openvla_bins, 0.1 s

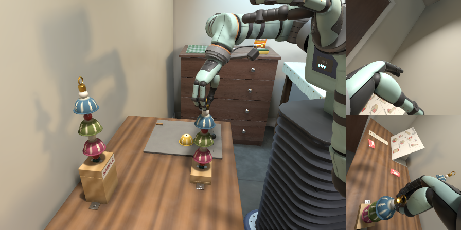R 86 -27 599, 2 89 45, -74 32 -60, 8, tips 12 29 104, 20 50 106, 5 48 105. L 98 -131 276, -98 -9 18, 19 -11 98, 81, tips 13 10 103, 18 -89 104, 3 -90 105. Base. Camera 483, -1 -89 -45

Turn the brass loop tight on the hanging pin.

128 128 128 128 135 132 0 128 128 128 128 128 128 128 127 129 128 128 128 128 128 128 255 128 128 128 128 128 128 128 128 128 128 128 128
